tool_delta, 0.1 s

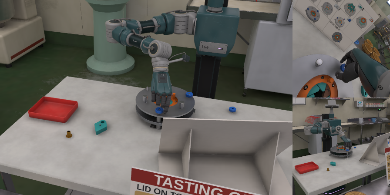R 84 624 945, 0 100 -1, 8 -1 -100, 21, tips 15 23 124, 14 74 125, 7 44 74, -10 40 66, -21 39 59. Base. Camera 718, 1 52 85, 100 -2 0

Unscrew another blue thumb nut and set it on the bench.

R488517501500500500498t500500500i501497500m500500500r500500500l500500500
